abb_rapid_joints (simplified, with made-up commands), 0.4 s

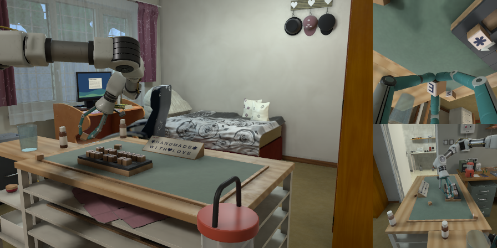R joints 85 94 -108 95 -57 57 20, 435 -422 103, 22 49 -84, -83 54 10, 20, tips 0 -6 200, 6 4 199, -31 18 203. Torso joints 525. Base. Camera -1010 -601 398, 97 -18 -17, -19 -98 0
MoveAbsJ [85.4,93.5,-107.8,94.7,-56.8,57.2,19.6], v10, fine, tool0;
g_MoveTo 20.2;
Set_thumb [0.0,-6.2,199.7];
Set_index [6.3,4.0,199.1];
Set_middle [-31.0,18.0,202.8];
Set_torso [525.2];
Set_base [0.0,0.0,0.0];

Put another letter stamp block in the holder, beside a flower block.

MoveAbsJ [87.1,112.7,-110.1,105.9,-64.8,46.6,-35.4], v300, fine, tool0;
g_MoveTo 17.2;
Set_thumb [0.0,-6.1,200.1];
Set_index [5.4,3.5,198.9];
Set_middle [-28.5,16.2,202.5];
Set_base [-0.1,0.2,0.0];
